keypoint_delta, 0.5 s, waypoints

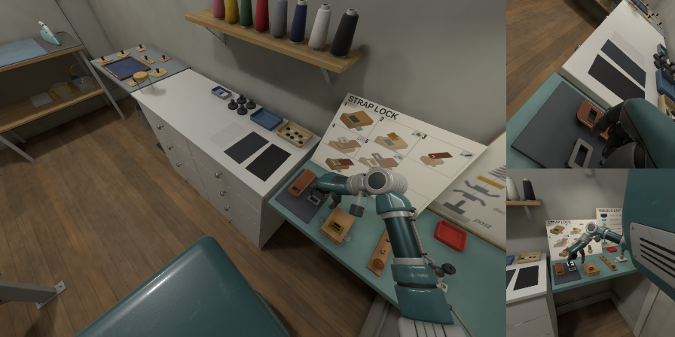R 235 590 322, -2 100 1, -75 -2 66, 41, tips 15 9 125, 15 85 125, 6 44 74, -10 41 66, -21 39 59. Base. Camera 656, 0 79 61, 100 0 0

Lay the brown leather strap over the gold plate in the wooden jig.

R448508584499499505506499500t500500500i500499501m500500500r500501500l500500500 B500500500
